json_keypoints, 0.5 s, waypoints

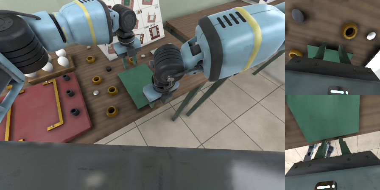R 414 -48 836, 4 2 -100, 53 -85 1, 40. L 624 82 837, -4 -2 -100, 53 -85 0, 40. Base. Camera 204 3 1227, 52 2 -85, 4 -100 0
{"right": {"points": [408.8, -50.3, 956.1, 397.9, -22.6, 836.1, 429.7, -73.6, 836.4]}, "left": {"points": [629.1, 84.0, 957.1, 640.3, 56.3, 837.1, 608.5, 107.3, 837.4]}, "base": [0.0, 0.0, 0.000]}

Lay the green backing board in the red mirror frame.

{"right": {"points": [415.5, -45.8, 950.4, 405.0, -17.8, 830.4, 436.5, -69.0, 830.7]}, "left": {"points": [622.4, 79.3, 951.6, 633.6, 51.8, 831.5, 601.7, 102.8, 831.9]}, "base": [0.3, 0.0, 0.000]}
